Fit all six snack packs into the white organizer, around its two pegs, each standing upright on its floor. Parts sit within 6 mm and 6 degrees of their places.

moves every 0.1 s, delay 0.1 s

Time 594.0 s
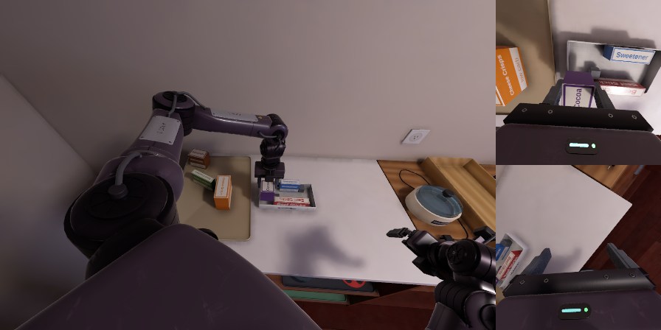C547 R614642295523590538561517423110e548630211 L520664367500600500600500493057e454566349 E547547

L501504498
L501504498
L501504498
L500504499
L500504499
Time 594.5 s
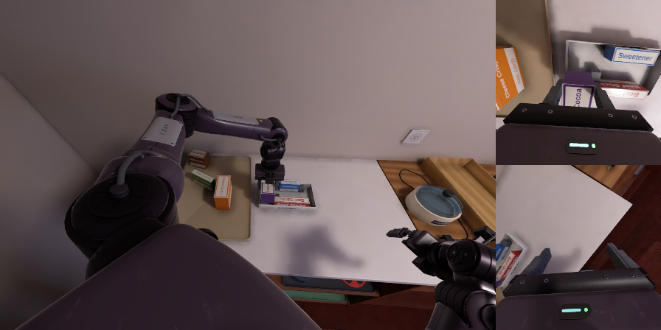C547 R614642295523590538561517423110e548630211 L521667366500600500600500493057e455567349 E547547

L500504498
L500505498
L500505498
L500504498
L499504498
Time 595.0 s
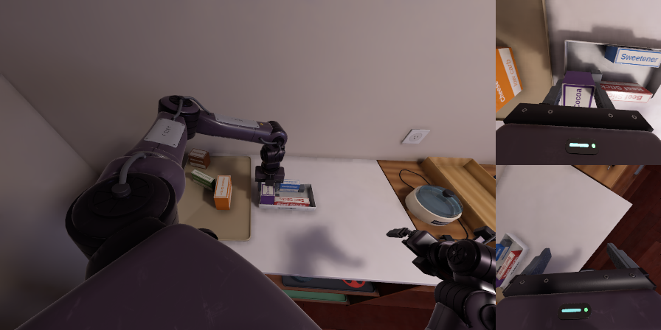C547 R614642295523590538561517423110e548630211 L521670366500600500600500493057e456569349 E547547

L499504498
L499504498
L499504498
L500504498
L500504498
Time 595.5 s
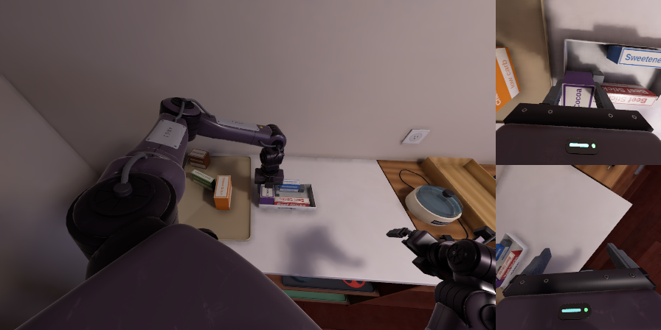C547 R614642295523590538561517423110e548630211 L520673366500600500600500493057e456570349 E547547

L500504498
L500504498
L500504498
L499504498
L499504498
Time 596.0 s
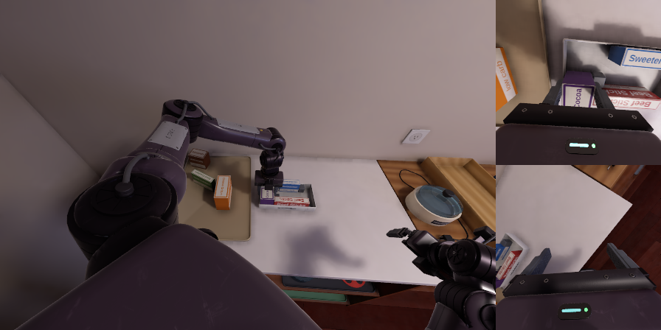C547 R614642295523590538561517423110e548630211 L520676366500600500600500493057e457571349 E547547

L499504498
L500504498
L500499499
L500499498
hold
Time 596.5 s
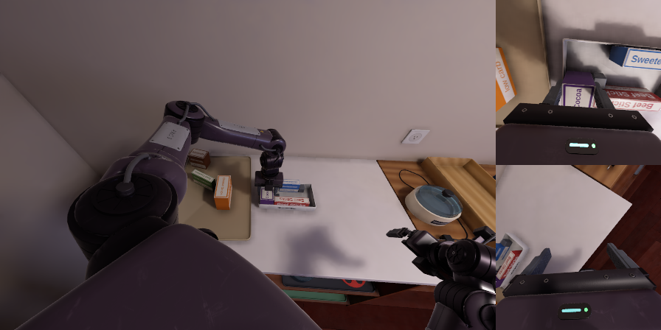C547 R614642295523590538561517423110e548630211 L521677367500600500600500493057e458572350 E547547

hold
hold
hold
L500499498500500500511
hold
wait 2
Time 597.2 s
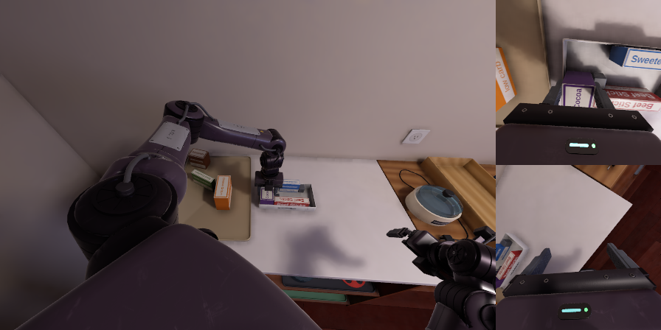C547 R614642295523590538561517423110e548630211 L520677366500600500600500493062e458572349 E547547

hold
hold
L499493499
L499485499
L500473499
L497465500500499500512
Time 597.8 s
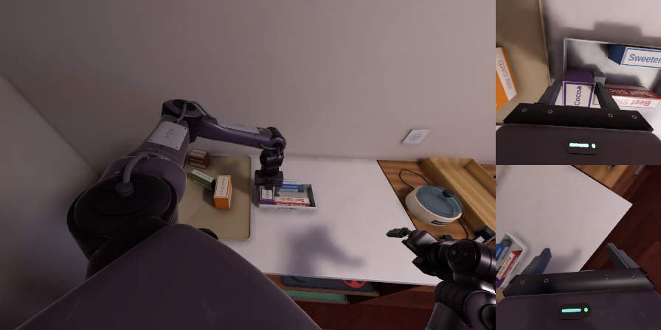C547 R614642295523590538561517423110e548630211 L520674366500600500600500493068e456570349 E547547

L486468508500493500500
L473477517500486500500
L465487523500483500500
L464493525500483500500
L463497524500482501500
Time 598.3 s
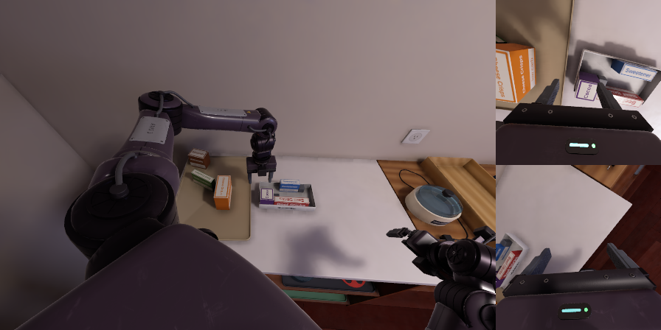C547 R614642295523590538561517423110e548630211 L510660373501600500599499511080e445565348 E547547

L464497523500482501500
L464496523500482500500
L464496524500482500500
L463497524500482500500
L463497524500482500500
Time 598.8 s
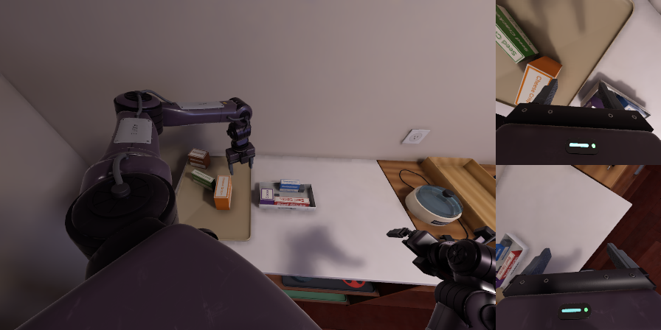C547 R614642295523590538561517423110e548630211 L490659387500600500590500544080e436564345 E547547

L464496524501482500500
L464496524501482500500
L464497524500482500500e503496502
L464497523500482501500e506497502
L465495524501482501500
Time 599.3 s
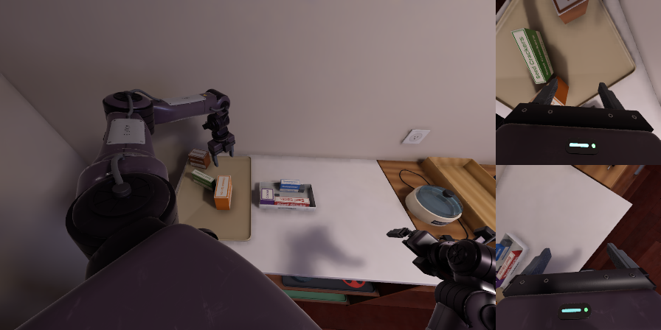C547 R614642295523590538561517423110e548630211 L470658401500600500569500572080e432563343 E547547

L464496523500483500500
L464496523500483500500
L465497523501483500500
L470498520501485500500
L476500514500488501500
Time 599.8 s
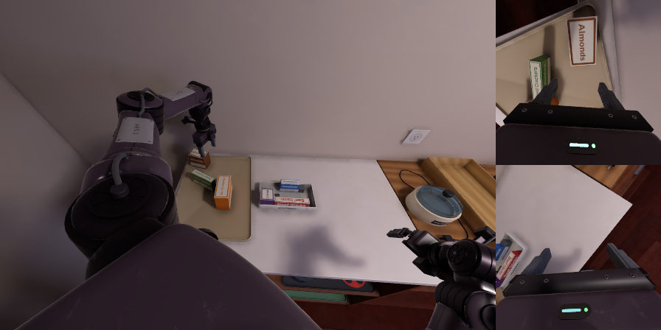C547 R614642294523590538561517423110e548630211 L450657415501600500541500591080e439564346 E547547

L486504507500493501500e538513508
L495506502e522509503
L498503499501499500500e511506501
Le505504500
hold
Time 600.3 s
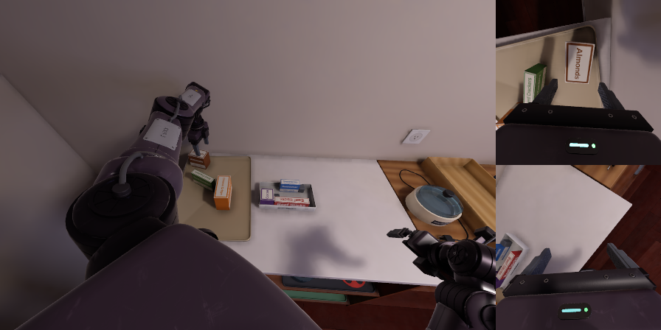C547 R614642294523590538561517423110e547630211 L443659421500600499530500595080e452569348 E547547

hold
hold
hold
hold
L500502495
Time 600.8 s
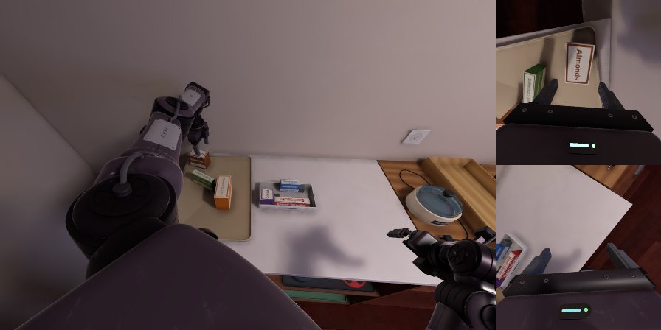C547 R614642294523590538561517423110e548630211 L443659421500600500529500596080e452569348 E547547

L500508495
L500515495e505509499
L501520495e508513499
L501520496e510515498
L501518497e509514498
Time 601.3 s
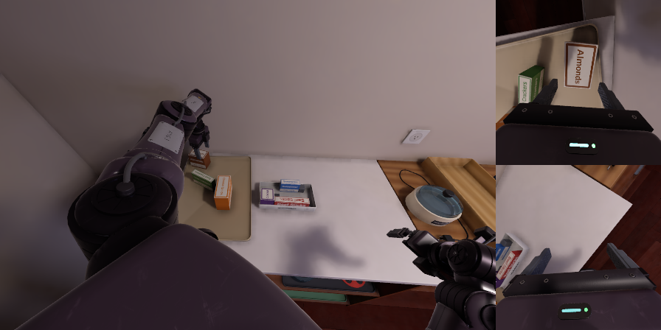C547 R614642294523590538561517423110e548630211 L443666420500600500530500596080e453573348 E547547

L500513496
L500508496
L500503497
hold
hold
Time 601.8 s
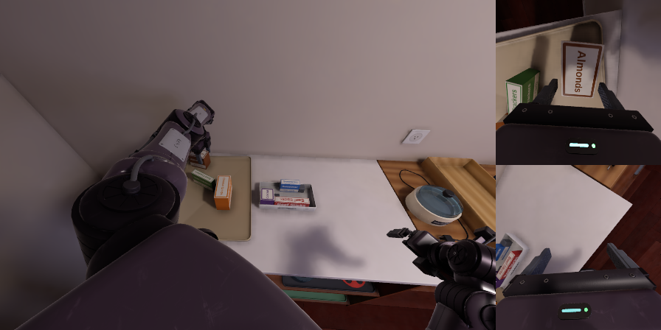C547 R614642294523590538561517423110e548630211 L444673420500600500530500596080e456577347 E547547

L500498497500500500471
hold
hold
L501498496
hold
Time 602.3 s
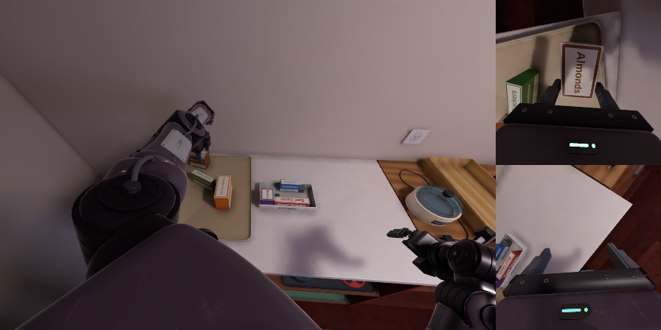C547 R614642294523590538561517423110e548630211 L443673420500600499530500596060e456578347 E547547

hold
hold
L500498496501500500493
hold
L500498496500500500500
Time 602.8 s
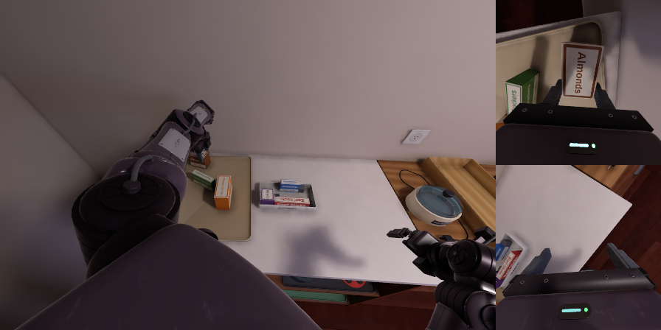C547 R614642294523590538561517423110e548630211 L443673420500600500530500596057e456577347 E547547

hold
hold
hold
L500498497
hold
L502493496
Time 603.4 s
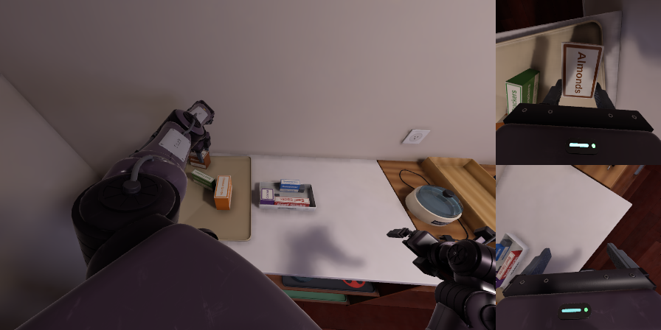C547 R614642294523590538561517423110e548630211 L444673420500600500529500596057e456578347 E547547

L505488494
L514485488500498500500e476478501
L526483483500498500500
L536482479500498500500
L544485476500497500500
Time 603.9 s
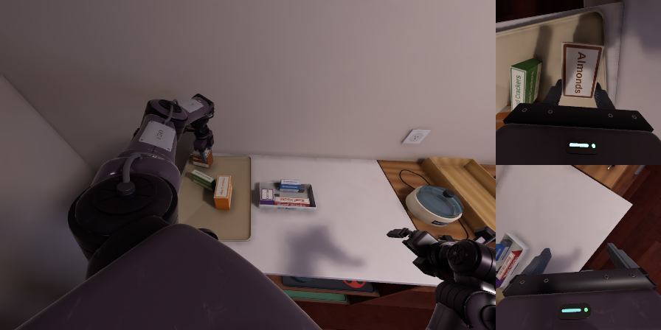C547 R614642294523590538561517423110e548630211 L450668417500600500527500596057e445569347 E547547

L548488475500497500500
L548490475500497500500
L548490475500497500500
L547490475499497499500e510496504
L547490475499497499500
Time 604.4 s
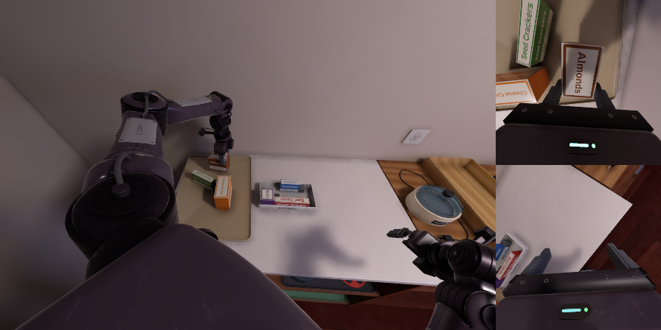C547 R614642294523590538561517423110e548630211 L475662404499600500522500598057e439564346 E547547

L547490475500496500500
L547490476500496500500
L547490476500497500500
L547490476500497500500
L546490476500497500500
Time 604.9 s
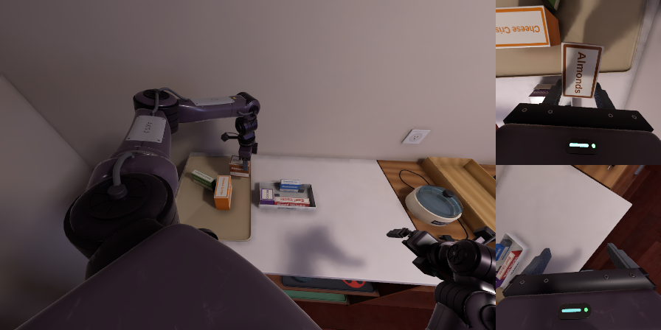C547 R614642294523590538561517423110e548630211 L501658392500600500515500599057e446564348 E547547

L546490476500497500500e531499505
L545491476500497500500e533496504
L540493478500497500500e533493503
L533494482500497500500e529490501
L523496487e524492501
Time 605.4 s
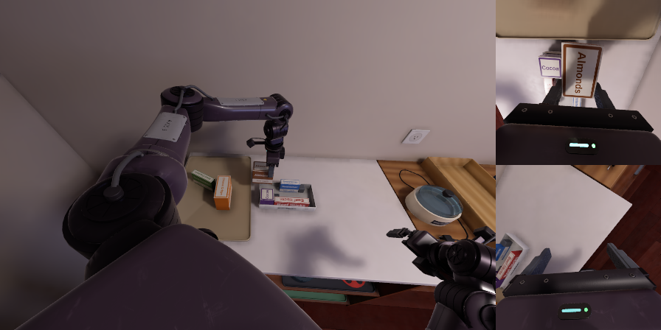C547 R614642294523590538561517423110e547630211 L525654380500600500509500600057e461563350 E547547

L513499492e518495501
L506500496
hold
hold
hold
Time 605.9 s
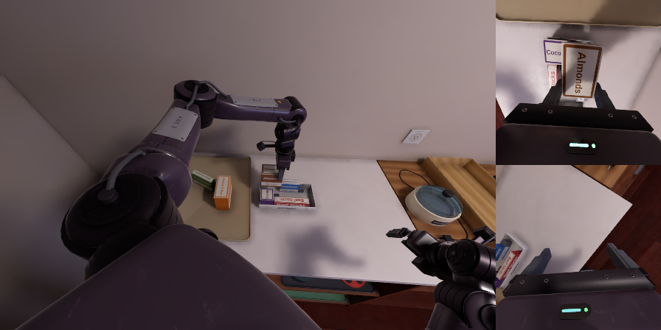C547 R614642295523590538561517423110e547630211 L533654376500600500507500600057e467560350 E547547

hold
L499499498
L499501498
L499503498501499501500
L499503499
L500503499500500500500
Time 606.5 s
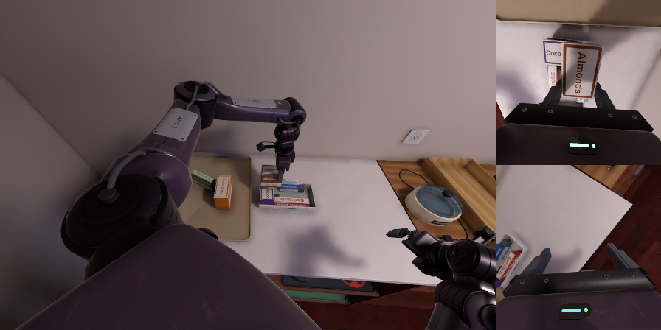C547 R614642295523590538561517423110e547630211 L533655376500600500507500600057e468561350 E547547

L500503499
L499503498
L499503498
L499504498
L500504498
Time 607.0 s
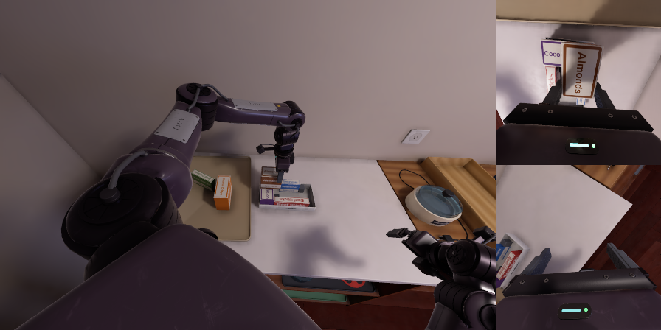C547 R614642295523590538561517423110e547630211 L532657376500600500506500600057e468562350 E547547

L500504498
L500504498
L500504498
L500503498
L500503498
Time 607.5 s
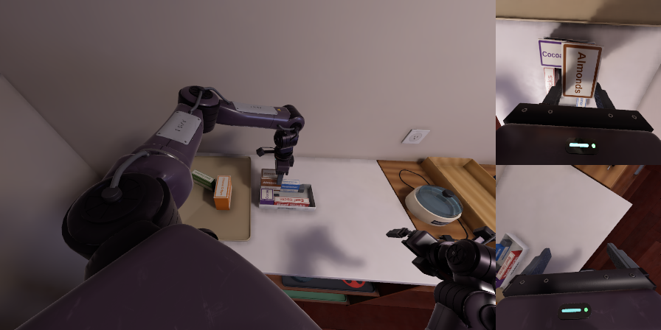C547 R614642295523590538561517423110e547630211 L533661376500600500507500600057e469563350 E547547

L500504498
L500504498
L500504498
L499503499
L499503499
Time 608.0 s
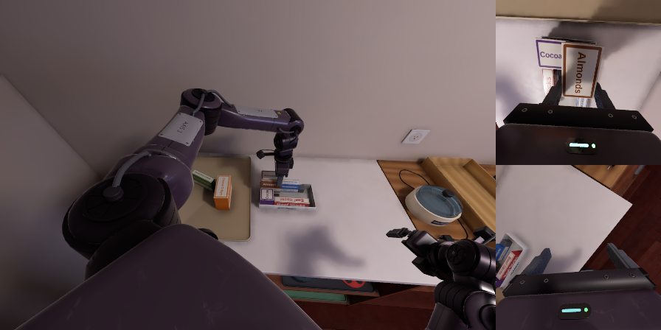C547 R614642295523590538561517423110e547630211 L533664376500600500507500600057e470565350 E547547

L499504498
L499504498
L499504498
L499504498
L499503498
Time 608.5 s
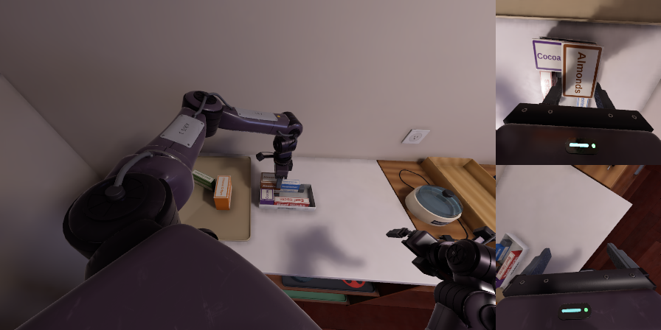C547 R614642295523590538561517423110e547630211 L532667376500600500506500600057e470566350 E547547

L499503499
L499504499
L499504498
L499503498
L499503498
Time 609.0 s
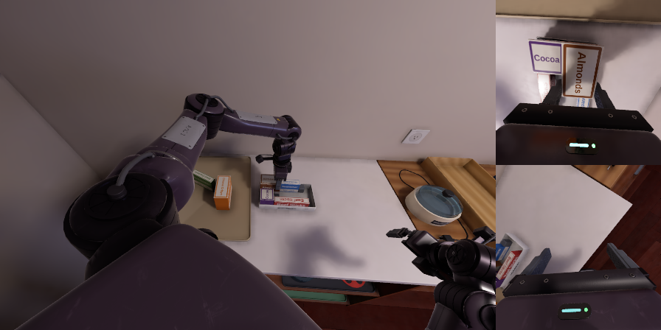C547 R614642295523590538561517423110e547630211 L532670376500600500506500600057e471568350 E547547

L500504498
L500504499
L500504499
L499504498
L499503498
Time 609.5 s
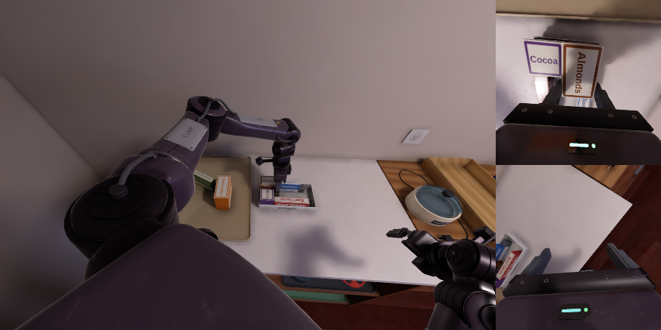C547 R614642295523590538561517423110e547630211 L532673376500600500507500600057e472569349 E547547

L499498498
hold
hold
hold
hold
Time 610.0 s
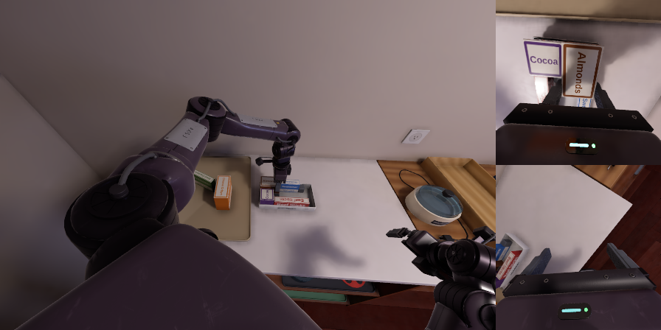C547 R614642295523590538561517423110e547630211 L532673376500600500507500600057e472569349 E547547

hold
L499499499500500500511
hold
hold
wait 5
L500492498
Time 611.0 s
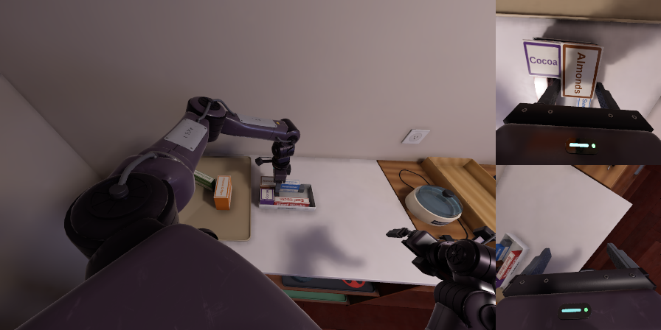C547 R614642295523590538561517423110e547630211 L532673377500600500507500600068e472569349 E547547

L500485498
L500474498
L497466498501501500482
L481469501500503500500
L464478503500505500500
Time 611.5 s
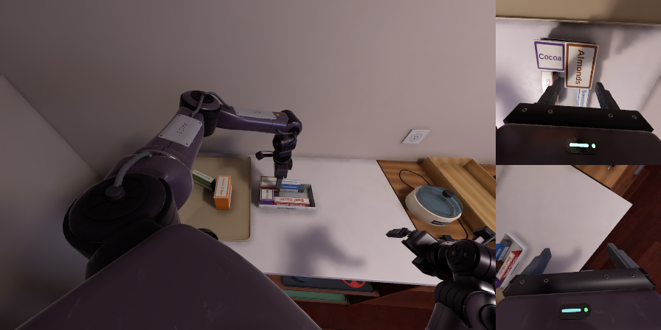C547 R614642295523590538561517423110e547630211 L531663376500600500507500600068e468565350 E547547

L454488504500507500500
L450496504500508500500
L449499504500508501500
L449499504500507501500
L449499504500507500500
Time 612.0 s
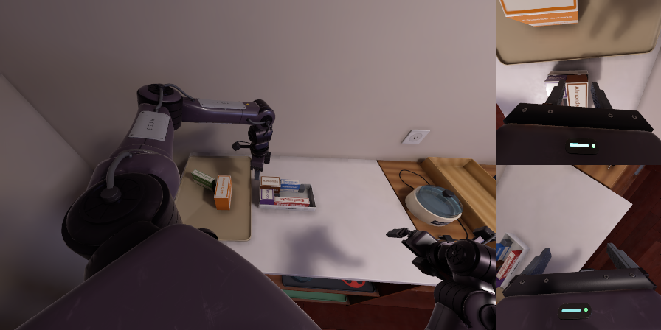C547 R614642295523590538561517423110e548630211 L508657379500600500520500598050e446561348 E547547

L449499504500508500500
L448499504500508500500
L448500505500508500500
L449500505500508501500
L449499505500507501500
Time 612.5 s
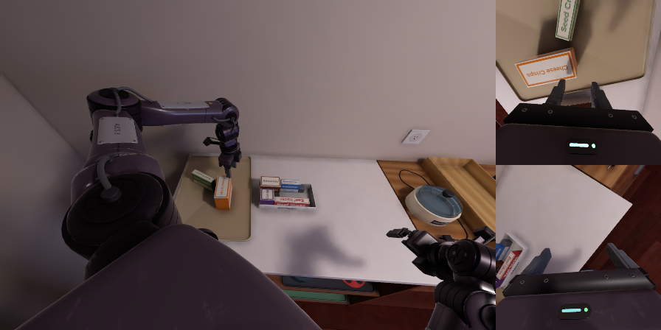C547 R614642295523590538561517423110e548630211 L479657383501600500534500594050e425560340 E547547

L450499504500507500500
L452499503500507500500
L458500503500506500500
L467502503500505500500
L481505501
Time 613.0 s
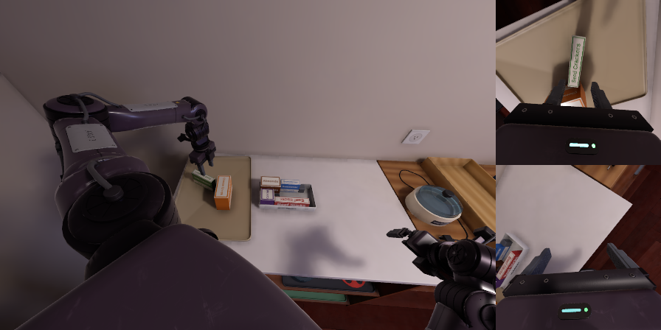C547 R614642295523590538561517423110e548630211 L453658386500600500547500588050e413559330 E547547

L493508499500501501500
L499505499
hold
hold
hold
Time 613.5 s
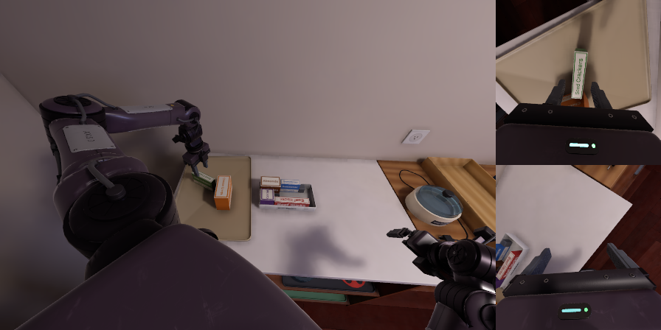C547 R614642295523590538561517423110e548630211 L448661386500600500549501587050e412559330 E547547

L500503499
L500508499
L500516499
L500521499
L500522499
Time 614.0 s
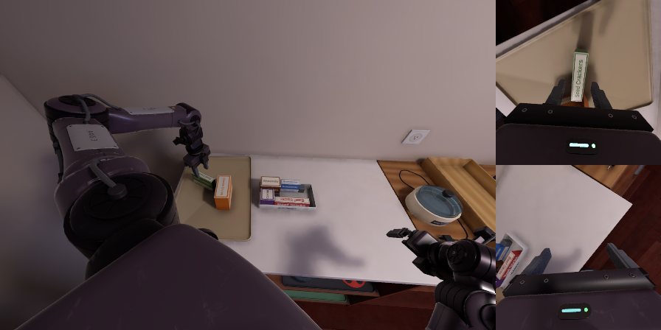C547 R614642295523590538561517423110e548630211 L448665386499600500549501587050e414559331 E547547

L500519498501501499500
L499514498
L500508498
L500504498
hold
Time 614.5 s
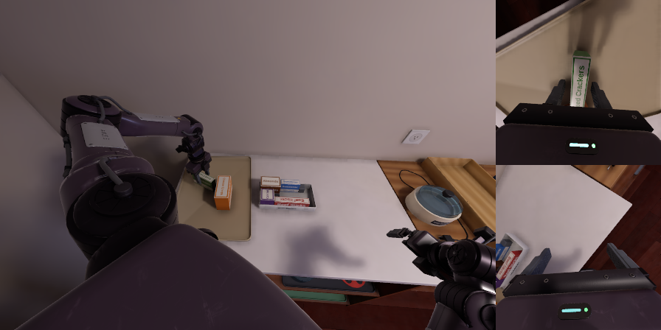C547 R614642295523590538561517423110e548630211 L448674386500600500550500587050e417560334 E547547

hold
L500498499500500500470
hold
hold
hold
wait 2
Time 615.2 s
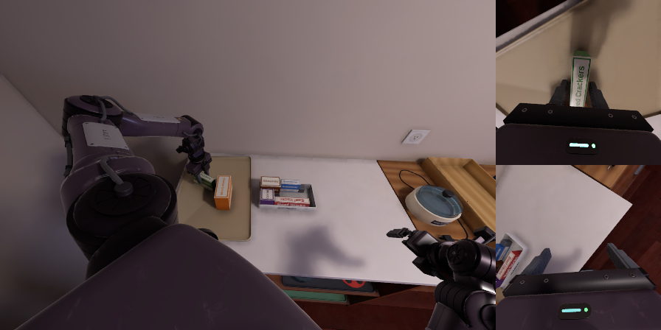C547 R614642295523590538561517423110e548630211 L448675386500600500550500587034e417561334 E547547

hold
hold
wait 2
L500493498
L500485498
L500473499
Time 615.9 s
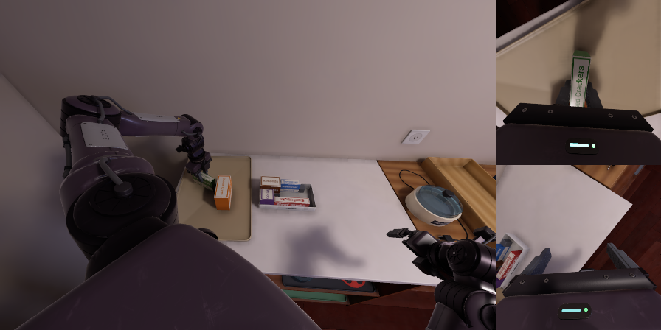C547 R614642295523590538561517423110e548630211 L448673386500600500550500587027e417560333 E547547

L500462498
L500453498
L501449498
L506449498499501501500
L514453497499503501500
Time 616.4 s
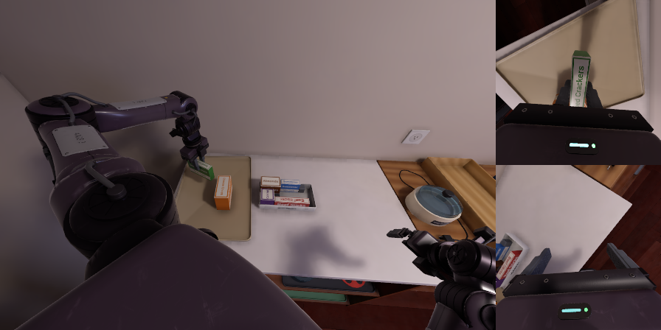C547 R614642295523590538561517423110e548630211 L448650386500600501550499587027e410558327 E547547

L530470494500508500500
L544488491500512500500
L551499491500513500500
L552504491500513500500
L552506490500513500500
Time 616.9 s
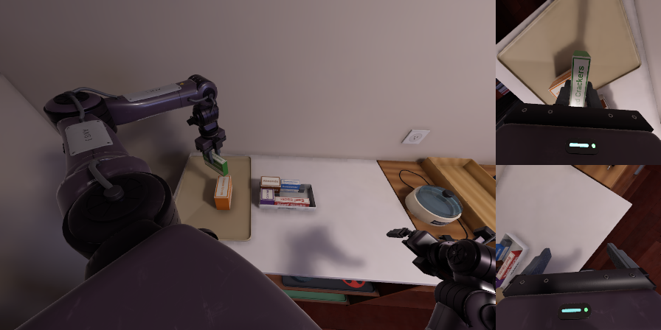C547 R614642295523590538561517423110e548630211 L468640383500600500565500576027e415558332 E547547

L551505489500514500500
L551504490500514499500
L552505490500513499500e536502520
L551505490500513500500e539501518
L552504490500513500500e544498518
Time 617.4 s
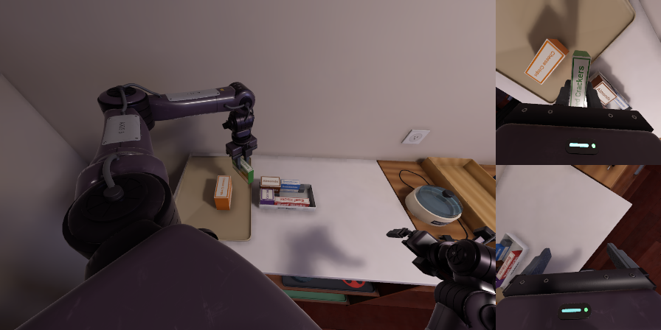C547 R614642295523590538561517423110e548630211 L497644378500600500582500557027e432560343 E547547

L552505490500514500500e546493515
Re502499502 L551505490501514499500e548487512
Re502499503 L550505490501513499500e550486508
L550504491500513500500e552492505
L551504491500513500500e554498501
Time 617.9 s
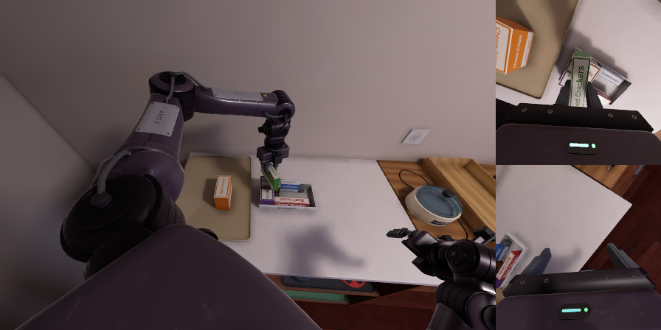C547 R614642295523590538561517423110e547630211 L525648374500600500594500533027e456555350 E547547

L551505490500513500500e552503498
L551505490501514499500e551505494
L551505489501514499500
L551504490500513499500
L547506490500512500500
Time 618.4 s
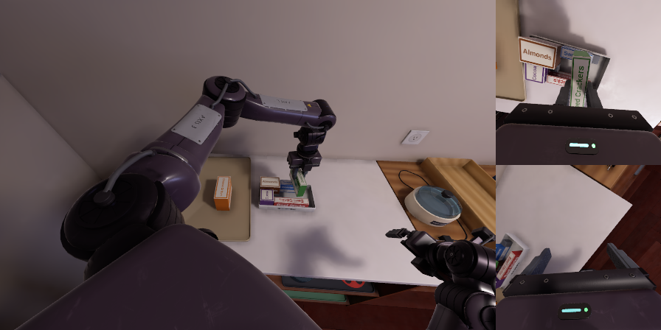C547 R614643295523590538561517423110e547630211 L554652369500600500600500508027e484557348 E547547

L540507492501510500500
L529510494501508500500
L514511496
L503510498500501499500
L497506499
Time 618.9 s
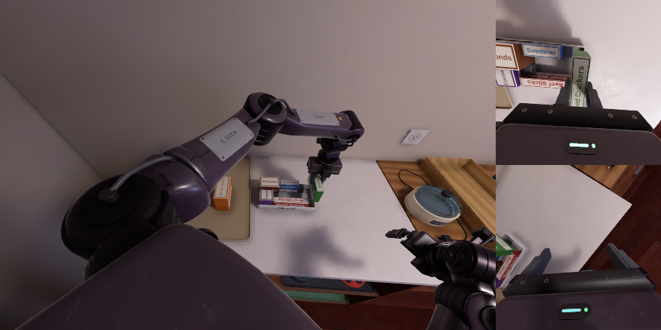C547 R613643295523590538561517423110e546630211 L570658366500600500600500494027e505562338 E547547

hold
L499499499
hold
L499499498
hold
